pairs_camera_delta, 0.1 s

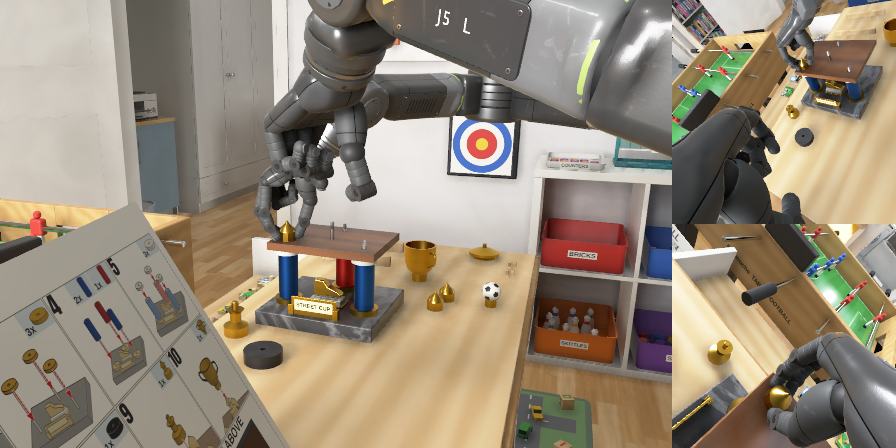R -73 10 928, 0 97 25, -100 0 1, 16, tips 13 31 124, 24 62 125, 6 61 124, -10 41 58, -21 41 52. L 1 -25 592, 12 94 32, 53 22 -82, 28, tips 16 -17 107, 16 -76 108, 6 -44 74, -10 -40 66, -21 -39 60. Base. Camera 1125, 0 -97 -25

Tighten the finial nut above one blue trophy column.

R: position x=-2 y=+0 z=+0 rotation rx=-0.1 ry=+27.5 rz=+7.0 grip=-15 thumb thumb_x=+6 thumb_y=+27 thumb_z=-10 index index_x=-2 index_y=-14 index_z=-5 middle middle_x=+0 middle_y=-9 middle_z=-4 ring ring_x=+0 ring_y=+1 ring_z=-1 little little_x=+0 little_y=+0 little_z=-1 | L: position x=+0 y=+0 z=+0 grip=-1 thumb thumb_x=+0 thumb_y=+0 thumb_z=+0 index index_x=+0 index_y=+0 index_z=+0 middle middle_x=+0 middle_y=+0 middle_z=+0 ring ring_x=+0 ring_y=+0 ring_z=+0 little little_x=+0 little_y=+0 little_z=+0 | base forward=+0 left=+0 turn_left=+0.0
